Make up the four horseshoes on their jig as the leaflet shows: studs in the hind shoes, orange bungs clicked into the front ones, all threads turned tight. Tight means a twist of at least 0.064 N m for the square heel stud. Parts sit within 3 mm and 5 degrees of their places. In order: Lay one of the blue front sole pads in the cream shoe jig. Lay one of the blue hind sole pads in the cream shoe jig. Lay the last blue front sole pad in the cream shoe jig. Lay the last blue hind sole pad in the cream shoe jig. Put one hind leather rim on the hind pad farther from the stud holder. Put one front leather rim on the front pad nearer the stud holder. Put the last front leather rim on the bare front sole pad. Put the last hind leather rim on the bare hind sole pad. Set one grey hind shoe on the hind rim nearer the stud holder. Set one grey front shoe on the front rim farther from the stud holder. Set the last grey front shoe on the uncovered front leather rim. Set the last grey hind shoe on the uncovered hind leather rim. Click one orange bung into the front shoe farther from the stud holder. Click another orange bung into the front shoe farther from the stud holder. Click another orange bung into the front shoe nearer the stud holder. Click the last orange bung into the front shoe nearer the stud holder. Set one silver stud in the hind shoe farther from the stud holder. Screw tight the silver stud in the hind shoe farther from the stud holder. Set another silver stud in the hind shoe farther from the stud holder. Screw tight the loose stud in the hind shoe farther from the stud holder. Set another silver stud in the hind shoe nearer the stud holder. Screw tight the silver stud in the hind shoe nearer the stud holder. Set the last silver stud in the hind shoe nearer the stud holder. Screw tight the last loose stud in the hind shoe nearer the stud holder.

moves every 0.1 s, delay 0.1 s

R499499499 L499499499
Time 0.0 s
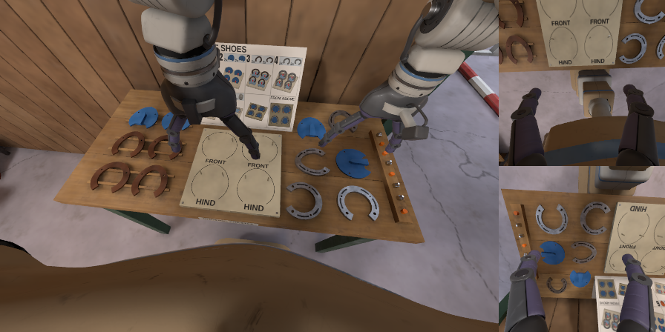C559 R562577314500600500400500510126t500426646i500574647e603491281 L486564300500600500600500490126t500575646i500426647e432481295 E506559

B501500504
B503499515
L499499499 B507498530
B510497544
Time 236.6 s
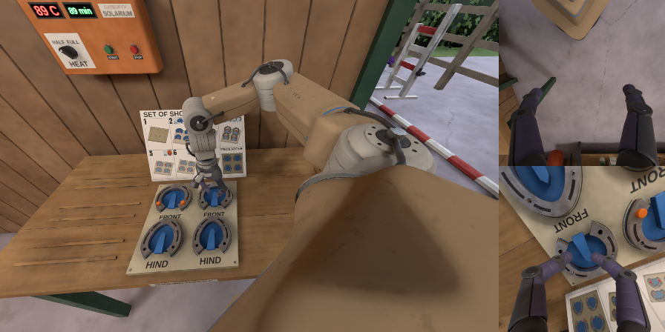C544 R472629353499600500409499540028t500477646i500522647e518537360 L399625205500600500510500401126t500574647i500427647e392531159 E444544

R560500509500493499500t500502500
R558500509500493499500
R559500509500492499500i500499500
R559500509500492499500i500499500
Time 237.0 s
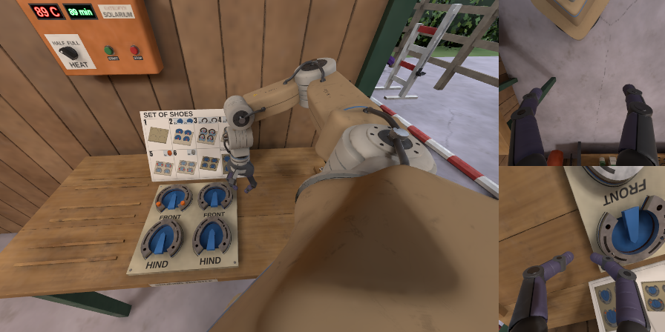C544 R501629358499600501404499528025t500479646i500521647e549537363 L399626205500600500510500401126t500574647i500427647e392531159 E444544

R559500510500493500500
R558500510500494500500t500501500i500499500
R558499509500493499500i500499500
R559499509500493499500e549509471
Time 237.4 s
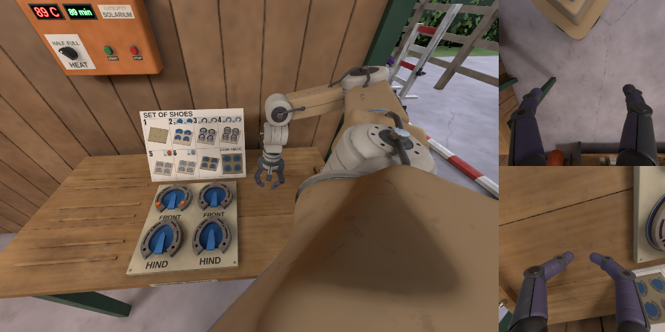C544 R523630362499600500402499520024t500480646i500520647e569538357 L399626205500600500510500401126t500574647i500427647e391531159 E444544

R558500509500493499500e545507470
R557501508500493499500e536498472
R557500509500493499500e530488473
R559499510501492499500e526488473
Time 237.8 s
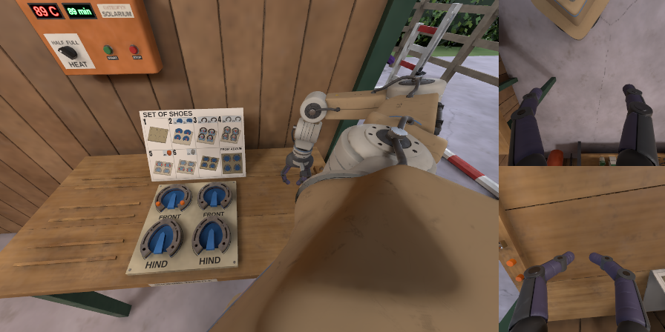C544 R552630367499600499400499508023t500480646i500519647e592538341 L399625205500600500510500401126t500574647i500427647e391531159 E444544

R557498509501492500500
R554499508501493500500
R544500507501495499500
R535500505501496499500
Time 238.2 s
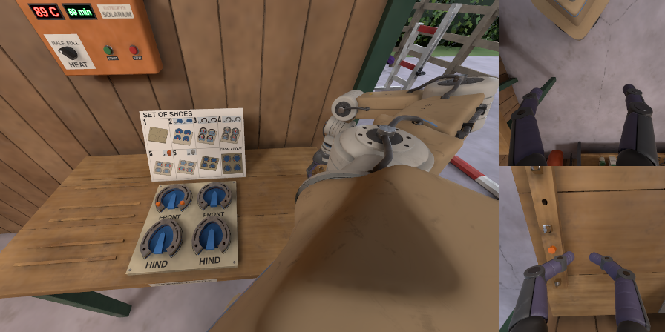C544 R574630372499600500400499498023t500480646i500519647e600535332 L399625205500600500510500401126t500574647i500427647e391531159 E444544

R529502504500496499500
R524505503500497500500
R516508502501498500500
R509510500
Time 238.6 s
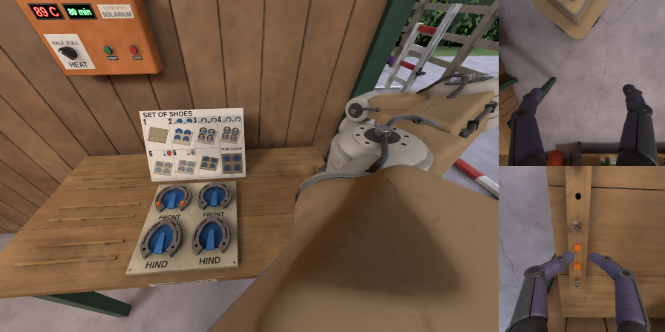C544 R585633373499600500400499493023t500480646i500519647e601534330 L399625205500600500510500401126t500574647i500427647e391531159 E444544

R504506499500499499500
hold
hold
hold
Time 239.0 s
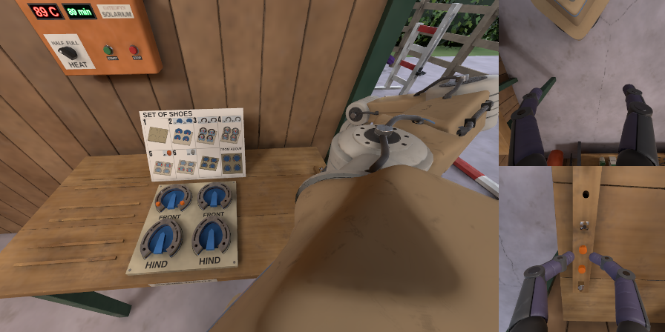C544 R586635373500600500400500492023t500480646i500519647e600535331 L399625205500600500510500401126t500574647i500427647e391531159 E444544

hold
R499499499
hold
R499498498
hold
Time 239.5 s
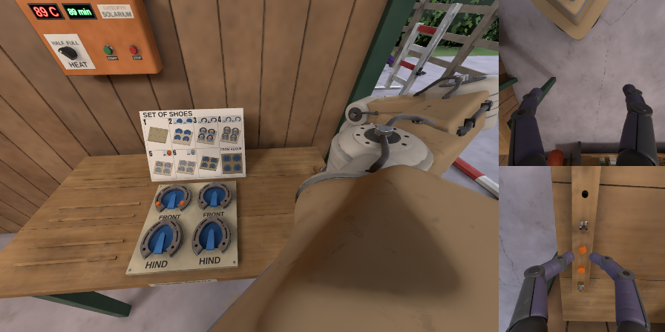C544 R585635373500600500400500492023t500480646i500519647e600535331 L399625205500600500510500401126t500574647i500427647e391531159 E444544

hold
hold
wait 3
R500503499
R500508499
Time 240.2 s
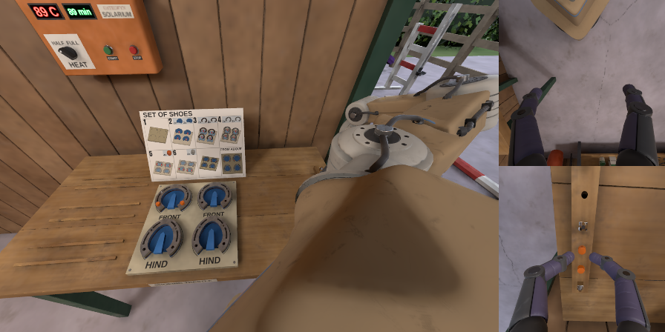C544 R585635373500600500400500492023t500480646i500519647e600535331 L399625205500600500510500401126t500574647i500427647e391531159 E444544

R500510499e500507502
R500509499501500501500
R501506498
R501503499
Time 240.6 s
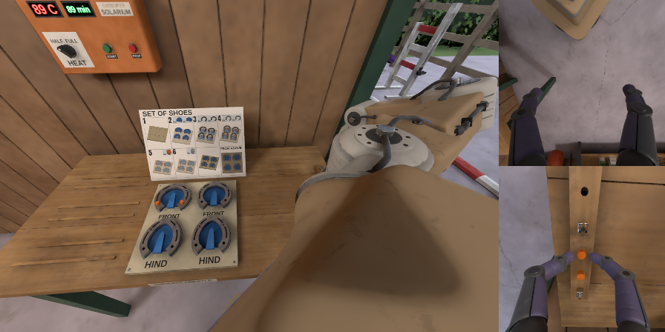C544 R585639373499600500400499492023t500480646i500519647e600536331 L399624205500600500510500401126t500574647i500427647e391530159 E444544

R500501499
hold
R500499499
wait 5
Rt500504500i500495500
hold
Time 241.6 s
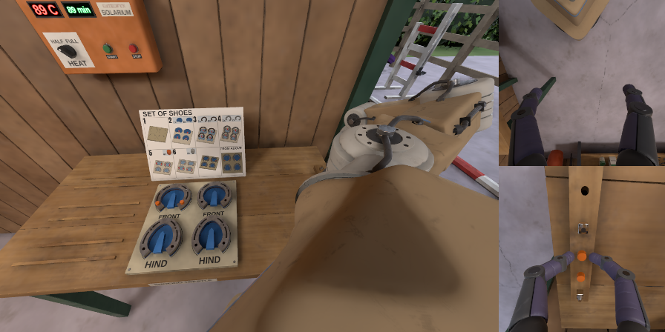C544 R585640373499600501400499492021t500481646i500518647e600537332 L399624205500600500510500401126t500574647i500427647e391530159 E444544

Rt500504500
Rt500502499i500497499
Rt500503499i500496498
hold
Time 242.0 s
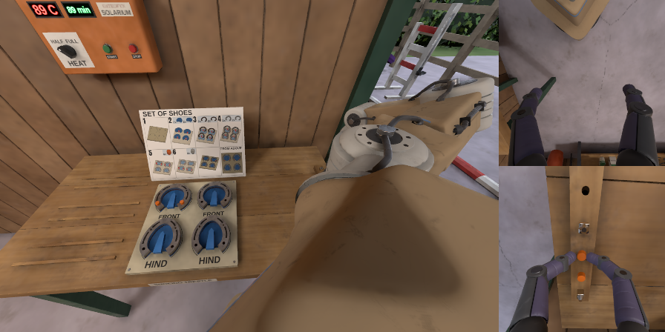C544 R586640373499600501400499492014t500483646i500514646e600536332 L399624205500600500510500401126t500574647i500427647e391530159 E444544

Rt500503499
hold
hold
R500489498
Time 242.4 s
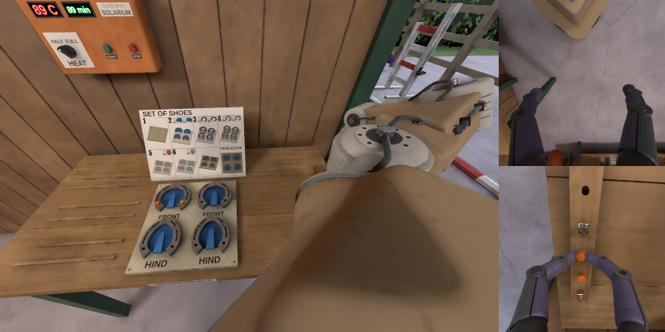C544 R586640373499600501400499492013t500483646i500512645e600536332 L399624205500600500510500401126t500574647i500427647e391530159 E444544

R498478498
R490473496500499500500t500503499i500496499
R478474494500497500500
R463483492500495500500
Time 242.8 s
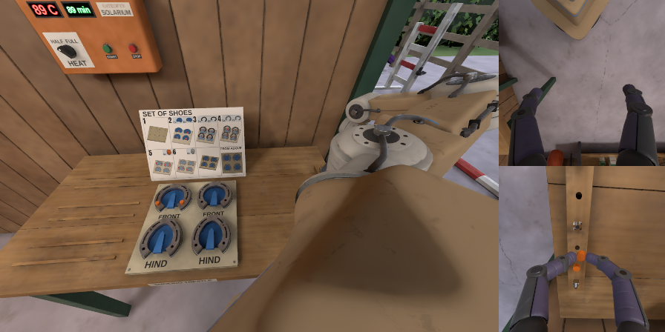C544 R580630372499600501401499490012t500484645i500512645e601533330 L399624205500600500510500401126t500574647i500427647e391530159 E444544

R450494490500493500500
R443498489500492500500i500497499
R442499488499492500500t500502500i500498500
R442499488499492500500
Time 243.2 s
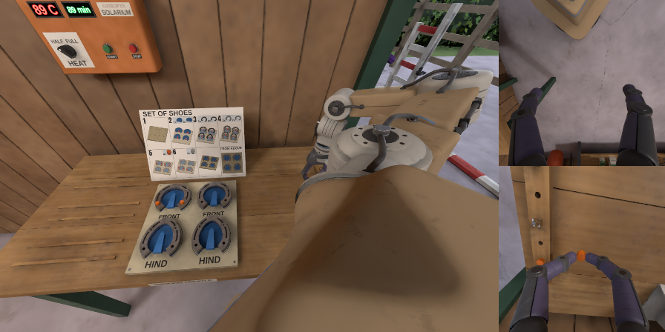C544 R560628368500600501402500480012t500484645i500512645e597533335 L399624205500600500510500401126t500574647i500427647e391530159 E444544

R444498488500492500500i500497499
R444498488500492501500t500503499i500496498
R444498488500492501500
R443498487500492501500i500496499
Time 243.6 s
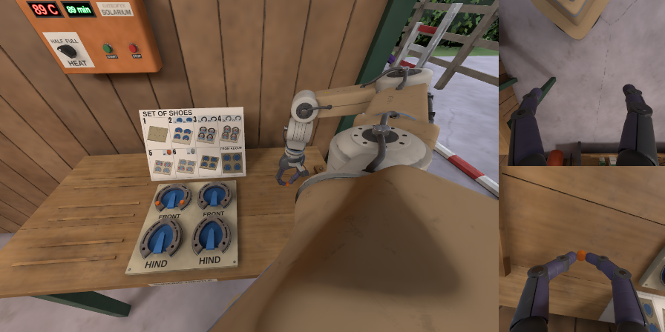C544 R532628363500600501406500467011t500485646i500512645e579538352 L399624205500600500510500401126t500574647i500427647e391530159 E444544

R443498488500492501500e448505528
R443498488500491500500e444503523
R444497489500492500500e442502518
R443498487500492500500e439499513
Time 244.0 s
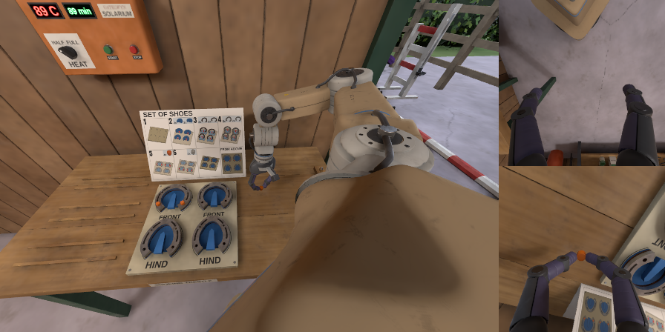C544 R507629358500600500410500456011t500485646i500512646e556540361 L399625205500600500510500401126t500574647i500427647e391530159 E444544

R442498488500492501500e437491508
R444498489500492501500e439491502
R445498489500492501500
R449498489500493501500
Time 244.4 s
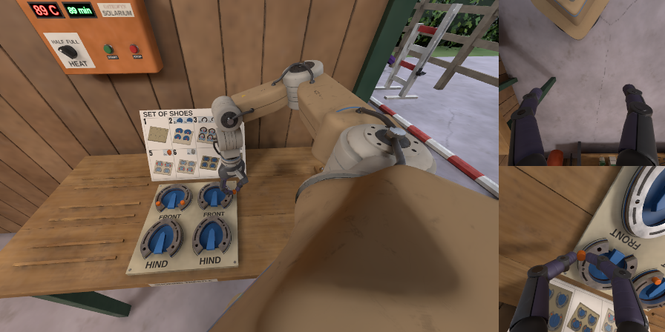C544 R482629353500600500417500445011t500485646i500512646e530537362 L399625205500600500510500401126t500574647i500427647e392530159 E444544

R453498489500493501500
R466498492500495500500
R477499494500497500500e473497491
R484499496501497501500e480493493
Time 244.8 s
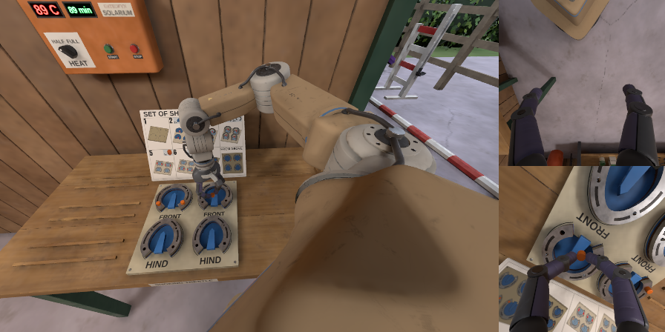C544 R466629350500600500421500439011t500485646i500512646e514537358 L400625205500600500510500401126t500574647i500427647e392530159 E444544

R487499497e483495494
R487501497500498501500
R488503497
R491506498500498500500
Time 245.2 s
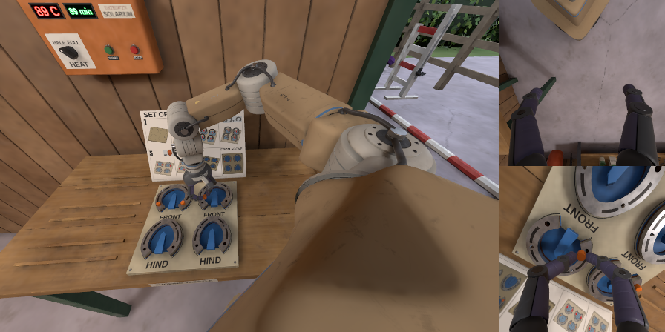C544 R459630349499600500423500436011t500485646i500512646e508537356 L400626205500600500510500401126t500574647i500427647e392531159 E444544

R494506499
R498503499
R501500499
hold
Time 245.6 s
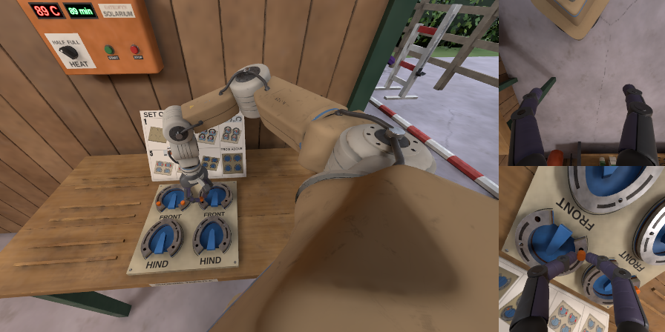C544 R458632348500600500424500435011t500485646i500512646e506538354 L400626205500600500510500401126t500574647i500427647e392531159 E444544

hold
hold
R501499500
R502499501
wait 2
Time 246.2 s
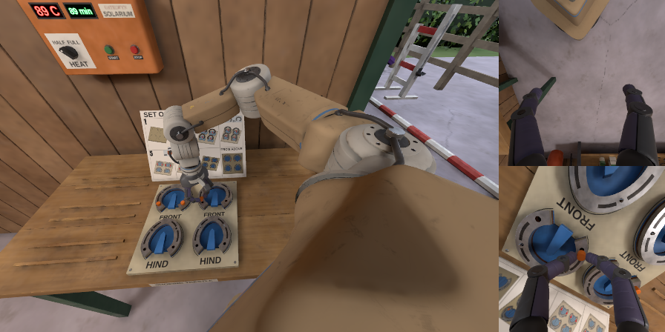C544 R458632349499600500424500435011t500485646i500512646e506538355 L400626205500600500510500401126t500574647i500427647e392531159 E444544

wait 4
R501502499
R501504498
R501503498
R501501499
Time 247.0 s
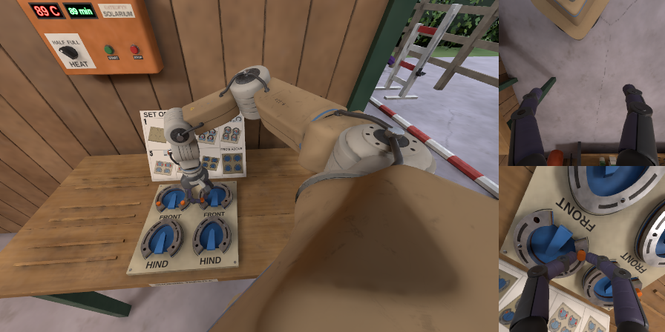C544 R458634348500600500424500435011t500485646i500512646e505539354 L400626205500600500510500401126t500574647i500427647e392531159 E444544

R501501500
R501501500
R501500499
R501500499
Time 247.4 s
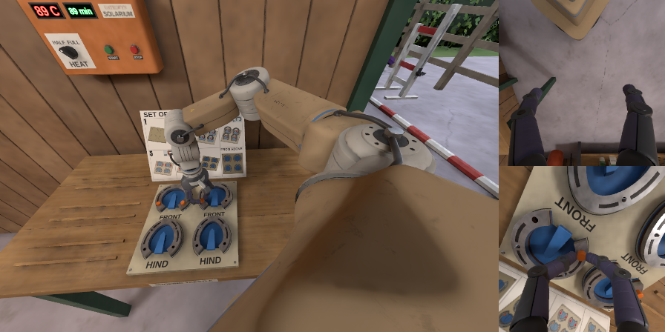C544 R458635348499600500424500435011t500485646i500512646e505539354 L399626205500600500510500401126t500574647i500427647e392531159 E444544

hold
hold
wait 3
Rt500506498i500489495
Rt500512495i500480490
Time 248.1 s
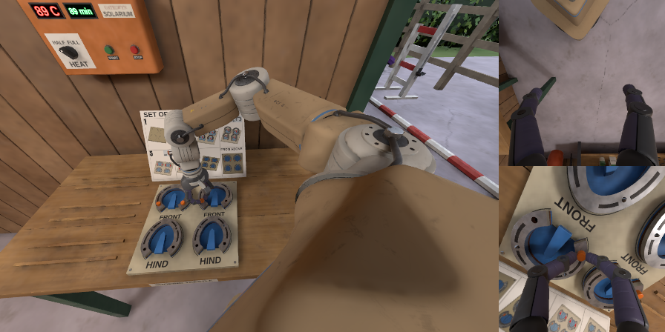C544 R458635348499600500424500435011t500485646i500512646e505539354 L399626205500600500510500401126t500574647i500427647e392531159 E444544

Rt500515494i500477488
Rt500510497i500486494
Rt500507498i500489496
R501500500
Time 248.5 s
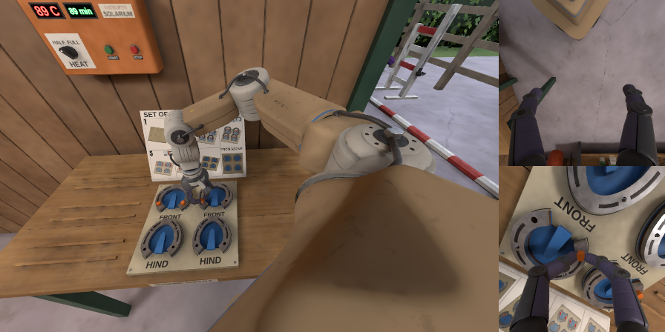C544 R458635348500600500424500435009t500485646i500510645e505539354 L399626205500600500510500401126t500574647i500427647e392531159 E444544

R501501500t500508497i500489495
R501502499t500509496i500487494
R501503499t500511496i500485493
R501503499t500513495i500482492
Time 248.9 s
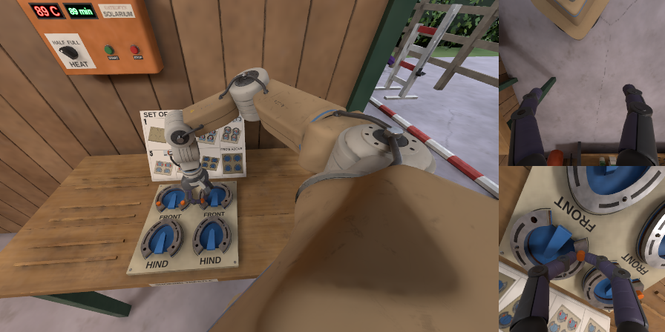C544 R458635348499600501424500435009t500485646i500510645e505540354 L399626205500600500510500401126t500574647i500427647e392531159 E444544

R501503499t500515494i500480490
R501504499t500517493i500478489
Rt500518492i500476487
R502504499
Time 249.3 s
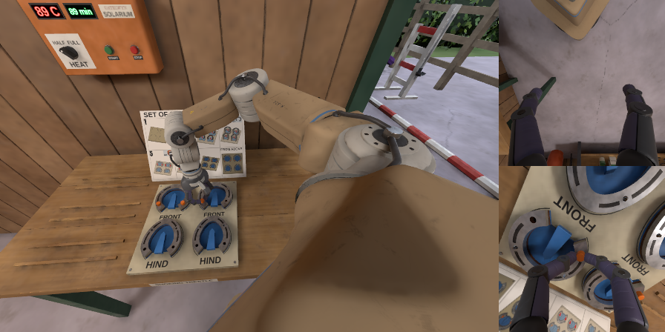C544 R457636349499600501424500435008t500485646i500510644e505540354 L399626205500600500510500401126t500574647i500427647e392531159 E444544

hold
hold
R501505499t500523489i500471483
R501506499t500534479i500458468
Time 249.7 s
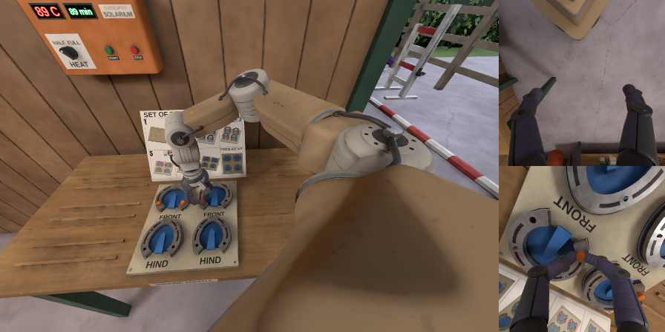C544 R457636349499600501424500435008t500485645i500510644e505540354 L399626205500600500510500401126t500574647i500427647e392531159 E444544

R501507498t500538475i500454461
R501508498i500454461
R502508498t500538474i500454462
R502509498
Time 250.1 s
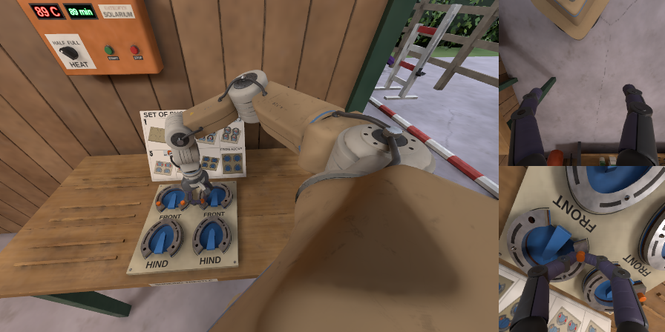C544 R457637349499600501424500435007t500486645i500509643e504541354 L399626205500600500510500401126t500574647i500427647e391531159 E444544

hold
hold
R502502499t500536477i500456466
R501499499t500531482i500461474
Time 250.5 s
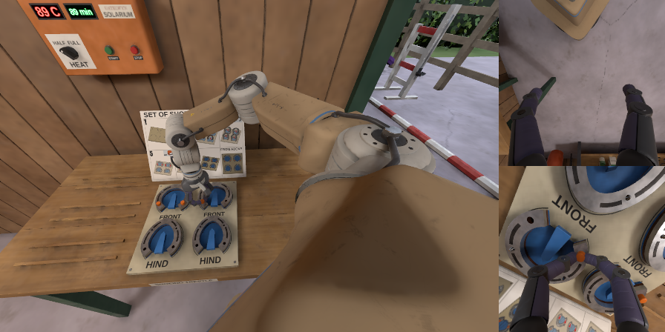C544 R457637349499600501424500435007t500486645i500509643e504541354 L399626205500600500510500401126t500574647i500427647e392531159 E444544

R501499499t500526486i500467480
R501499499t500520490i500474486
Rt500514494i500482492
R501498499t500510497i500488496
Rt500508497i500490497
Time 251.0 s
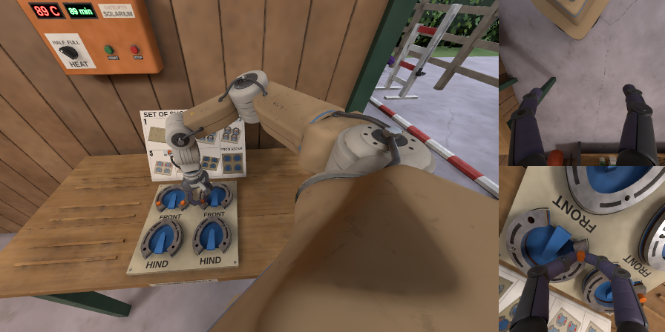C544 R458637348500600500424500435009t500485645i500510645e505541354 L399625205500600500510500401126t500574647i500427647e392531159 E444544

Rt500506498i500495498
Rt500503499i500498500
hold
Rt500503499i500498499
Rt500501500i500499500
Rt500499500i500501500
Rt500497500i500503500
Rt500497500i500504500
hold
Ri500504501
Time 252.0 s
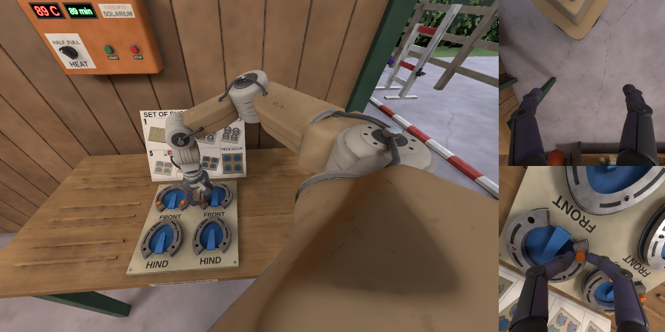C544 R458637348500600500424500435017t500481646i500514645e505541354 L399626205500600500510500401126t500574647i500427647e392531159 E444544

Ri500504501
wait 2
R501496499i500502501
R501493499
R502489500
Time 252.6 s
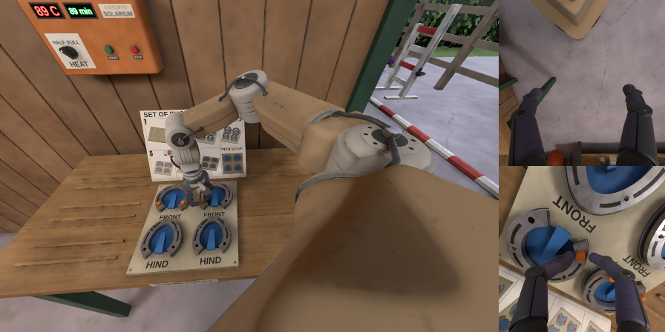C544 R458636348499600500424500435022t500480646i500519646e505540354 L400626205500600500510500401126t500574647i500427647e392531159 E444544

R502487500
R502488500
R502491500
R502495499
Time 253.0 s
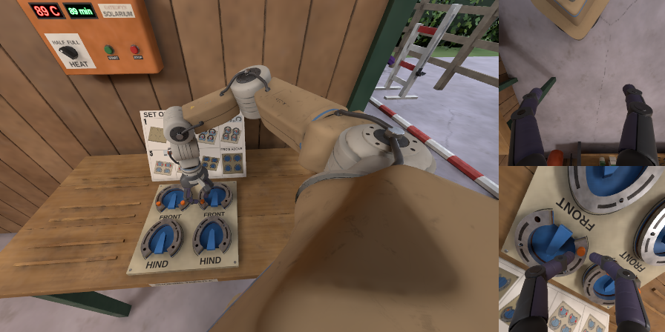C544 R458631349499600501424500435022t500480646i500519647e506538355 L400626205500600500510500401126t500574647i500427647e392531159 E444544

hold
hold
Rt500506500i500494500
hold
Rt500506500i500494500
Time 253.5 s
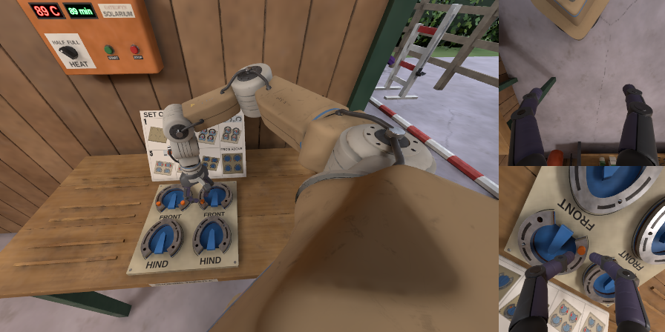C544 R458631348499600500424500435017t500483646i500517647e506538355 L400626205500600500510500401126t500574647i500427647e392531159 E444544

Rt500506500i500494500
Rt500506500i500494500
Rt500506500i500494500
Rt500505500i500494500
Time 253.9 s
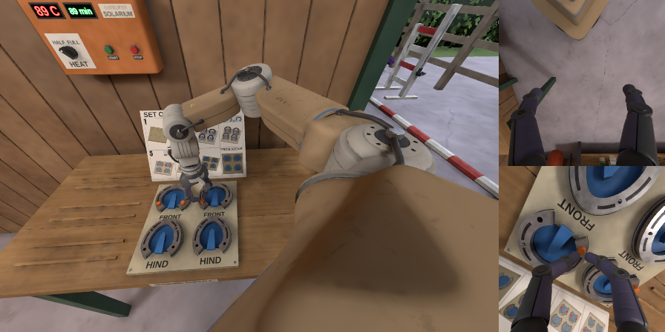C544 R458631348499600500424500435005t500490646i500511647e506538355 L400626205500600500510500401126t500574647i500427647e392531159 E444544

Rt500504498i500493497
Rt500517491i500475486
Rt500523487i500467479
Rt500516492i500477488
Rt500508496i500487494
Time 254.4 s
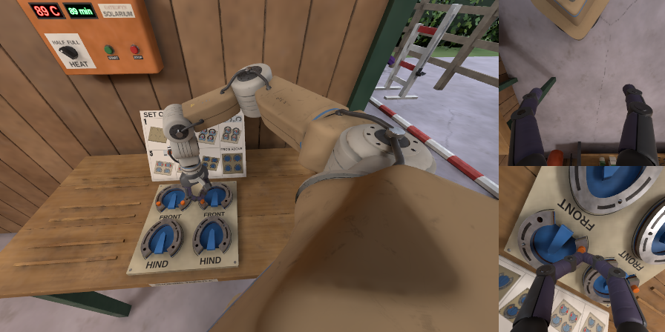C544 R458631348499600500424500435000t500495645i500506646e506538355 L400626205500600500510500401126t500574647i500427647e392531159 E444544

Rt500501499i500496498
Rt500501499i500497498
R502502500
R502506501
R502506500t500502499
R501503499
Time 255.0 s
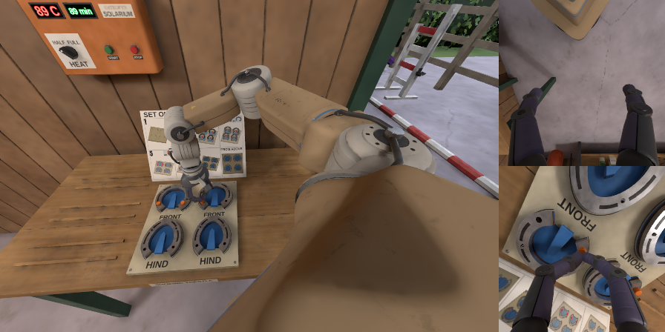C544 R458633349500600500424500435000t500494646i500507646e506539355 L399626205500600500510500401126t500574647i500427647e392531159 E444544

R501502499
R501504500i500497499
R502505500
R503507499
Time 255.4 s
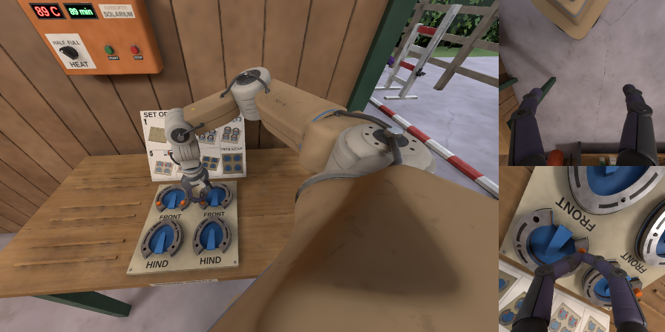C544 R458634349499600500424500435000t500493645i500507645e506540355 L399626205500600500510500401126t500574647i500427647e392531159 E444544

R503509500t500506497i500492497
R504511500t500507497i500490497
Rt500509497i500489497
Rt500510496i500488496
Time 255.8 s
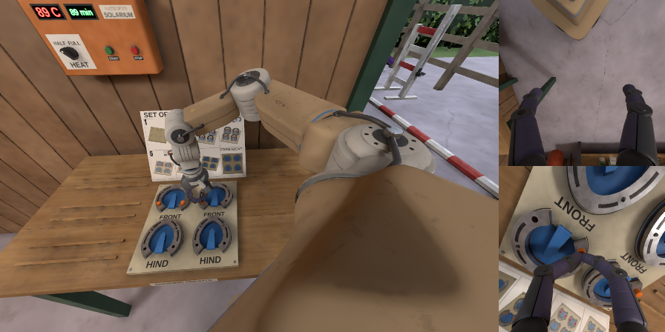C544 R457634349499600501424500435000t500493645i500506644e505540355 L399626205500600500510500401126t500574647i500427647e392531160 E444544

Rt500511496i500486495
Rt500512495i500485494
Rt500513495i500484494
R504507499t500514495i500482493
R503503499t500514494i500481492
R503498499t500515493i500480491
R503494499t500516492i500479490
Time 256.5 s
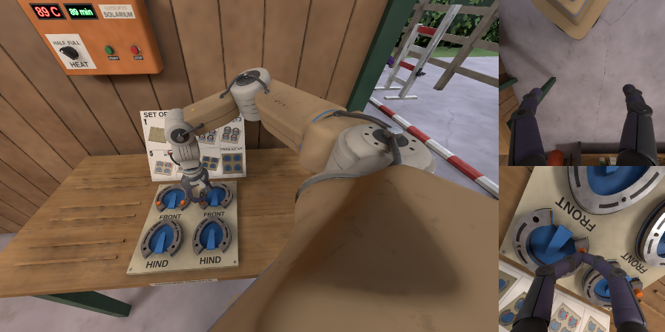C544 R458634349499600501424500435000t500494646i500505645e506540355 L399626205500600500510500401126t500574647i500427647e392531159 E444544

R502488499i500478488
R502484499t500517491i500476487
R501487499i500475486
R501493500t500518490i500474485
